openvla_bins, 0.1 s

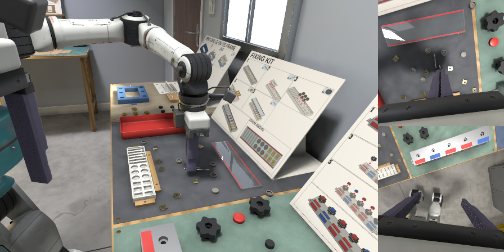R -203 91 254, -3 90 44, -16 43 -89, 128. L 5 105 653, -3 90 44, 21 44 -87, 2. Base. Camera 412, 3 -90 -44

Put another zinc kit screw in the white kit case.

128 128 128 128 128 128 255 123 125 129 127 152 139 1 128 128 128
